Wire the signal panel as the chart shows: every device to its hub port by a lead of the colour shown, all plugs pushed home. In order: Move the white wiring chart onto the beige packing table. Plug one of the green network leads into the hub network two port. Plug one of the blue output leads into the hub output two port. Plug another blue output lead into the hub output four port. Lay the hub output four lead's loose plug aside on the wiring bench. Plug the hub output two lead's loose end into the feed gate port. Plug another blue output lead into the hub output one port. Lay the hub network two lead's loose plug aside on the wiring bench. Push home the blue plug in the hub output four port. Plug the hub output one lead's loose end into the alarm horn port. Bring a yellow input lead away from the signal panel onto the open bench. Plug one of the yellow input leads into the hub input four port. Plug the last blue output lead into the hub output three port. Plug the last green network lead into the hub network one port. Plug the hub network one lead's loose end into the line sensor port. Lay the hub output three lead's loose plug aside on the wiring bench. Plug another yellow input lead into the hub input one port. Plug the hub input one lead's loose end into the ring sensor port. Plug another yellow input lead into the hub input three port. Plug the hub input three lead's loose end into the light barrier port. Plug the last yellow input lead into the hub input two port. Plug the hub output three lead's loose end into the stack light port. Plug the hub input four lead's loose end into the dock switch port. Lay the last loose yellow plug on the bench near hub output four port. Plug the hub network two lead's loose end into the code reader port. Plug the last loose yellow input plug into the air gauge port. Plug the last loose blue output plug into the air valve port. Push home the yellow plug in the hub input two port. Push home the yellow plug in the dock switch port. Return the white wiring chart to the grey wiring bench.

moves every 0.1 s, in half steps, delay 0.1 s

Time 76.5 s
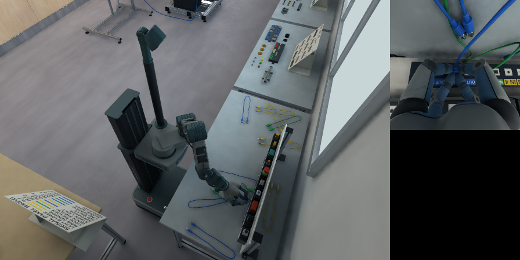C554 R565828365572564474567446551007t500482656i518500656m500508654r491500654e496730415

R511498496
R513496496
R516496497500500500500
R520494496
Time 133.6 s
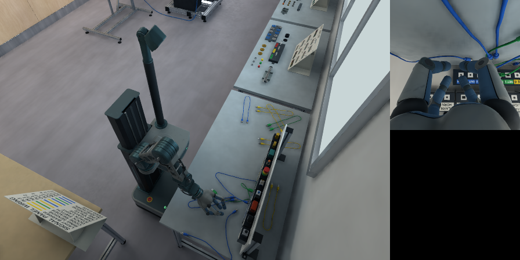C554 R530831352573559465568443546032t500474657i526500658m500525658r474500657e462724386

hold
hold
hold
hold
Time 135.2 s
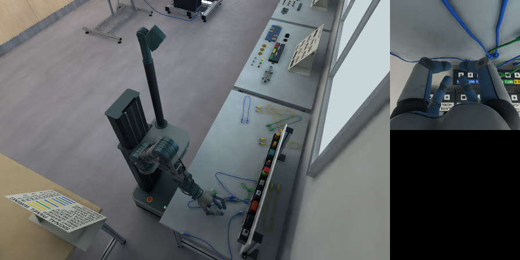C554 R530831352573559465568443546032t500474657i526500658m500525658r474500657e462724386

hold
hold
hold
hold
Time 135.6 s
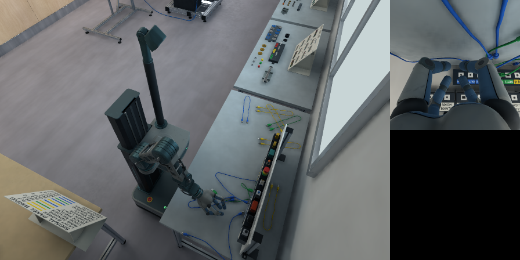C554 R530831352573559465568443546032t500474657i526500658m500525658r474500657e462724386

hold
hold
hold
hold
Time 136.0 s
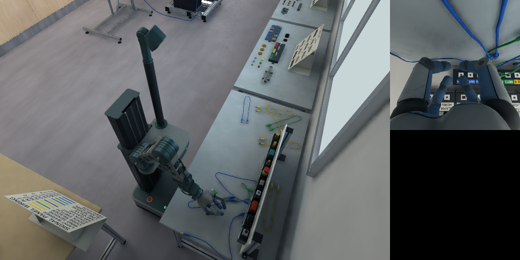C554 R530831352573559465568443546032t500474657i526500658m500525658r474500657e462724386

hold
hold
hold
hold
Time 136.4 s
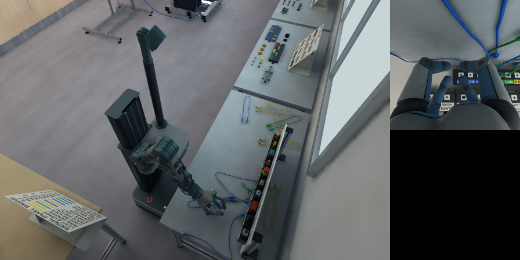C554 R530831352573559465568443546032t500474657i526500658m500525658r474500657e462724386

hold
hold
hold
hold
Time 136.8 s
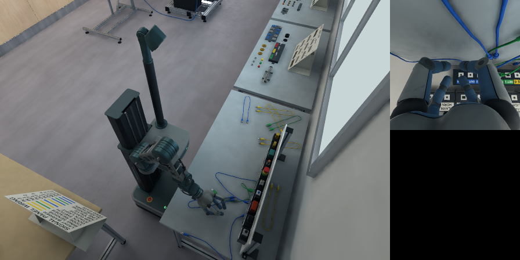C554 R530831352573559465568443546032t500474657i526500658m500525658r474500657e462724386

hold
hold
hold
hold
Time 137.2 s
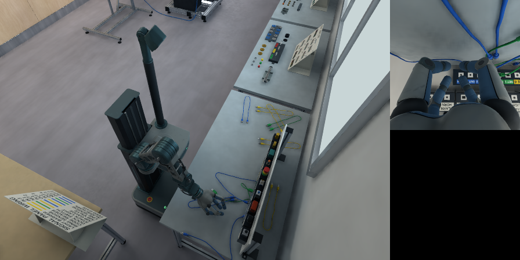C554 R530831352573559465568443546032t500474657i526500658m500525658r474500657e462724386

hold
hold
hold
hold
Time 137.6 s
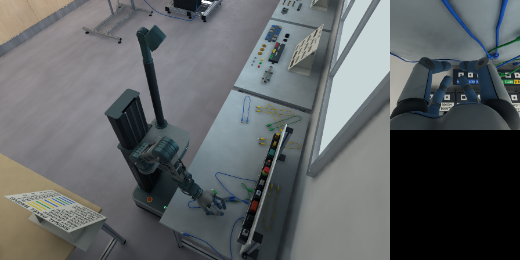C554 R530831352573559465568443546032t500474657i526500658m500525658r474500657e462724386

hold
hold
hold
hold
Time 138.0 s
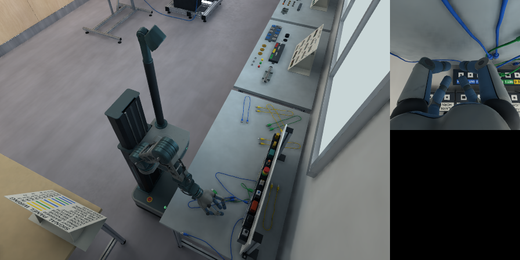C554 R530831352573559465568443546032t500474657i526500658m500525658r474500657e462724386

hold
hold
hold
R497484499501510502500
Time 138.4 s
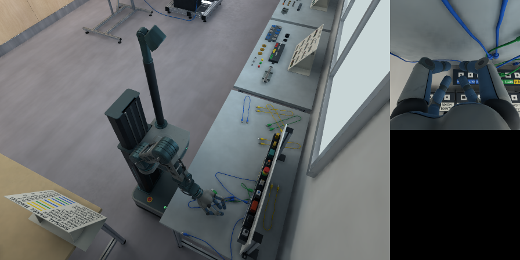C554 R530831352573559465568443546032t500474657i526500658m500525658r474500657e462724386

R494470496501522502500
R492468494501532502500e490484566
R489474491501538502500
R484476490501542502500
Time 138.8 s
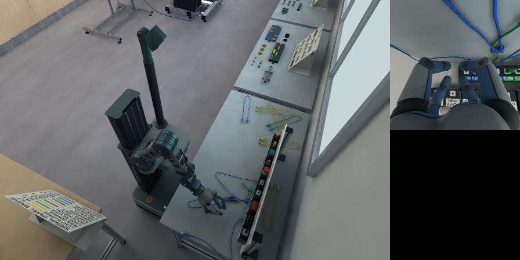C554 R528826351565560454576444534032t500474657i526500658m500525658r474500657e461721393

R488480489501542502500
R485482488501542502500
R481484487501540502500
R484488489503540501500
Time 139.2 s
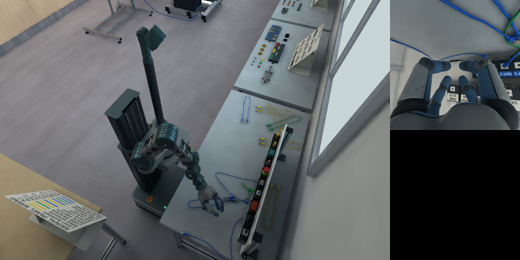C554 R524822349549562438583445509032t500474657i526500658m500525658r474500657e462720403

R483490487503540501500
R481490487503540501500
R481492487501540502500
R480494485503540501500
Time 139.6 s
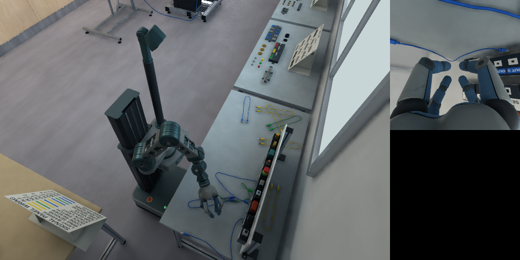C554 R520820346529564429582445484032t500474657i526500658m500525658r474500657e465721406

R480494485503540501500
R480494485503540501500
R480494485503538501500
R480496484503538501500
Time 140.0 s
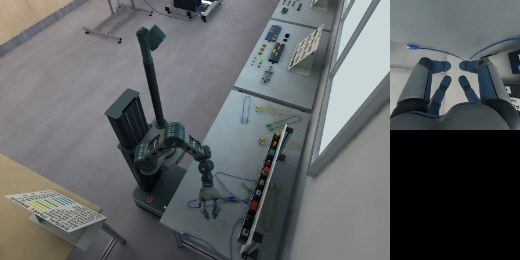C554 R515819342507565425574446460032t500474657i526500658m500525658r474500657e471723406

R478498484503540501500
R479498486502540499500
R478498484502538499500
R478496484504538499500
